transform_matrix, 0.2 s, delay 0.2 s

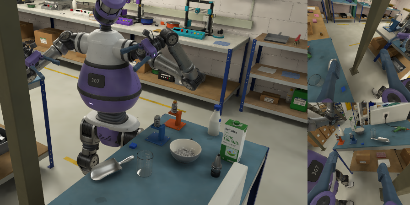R 449 -89 1217, -4 91 -41, 90 -15 -42, 100. L 448 348 1344, 64 -63 -44, -48 -77 42, 100. Camera 1609 898 1762, -85 -31 -44, -37 93 5
right matrix: 0.439 0.898 -0.038 0.449 0.383 -0.148 0.912 -0.089 0.813 -0.415 -0.409 1.217; gripper: 0.100
left matrix: 0.607 -0.476 0.636 0.448 0.060 -0.771 -0.634 0.348 0.792 0.423 -0.440 1.344; gripper: 0.100

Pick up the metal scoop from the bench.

right matrix: 0.439 0.898 -0.039 0.449 0.383 -0.148 0.912 -0.089 0.813 -0.415 -0.408 1.217
left matrix: 0.657 -0.502 0.562 0.529 0.066 -0.705 -0.707 0.338 0.751 0.501 -0.430 1.284
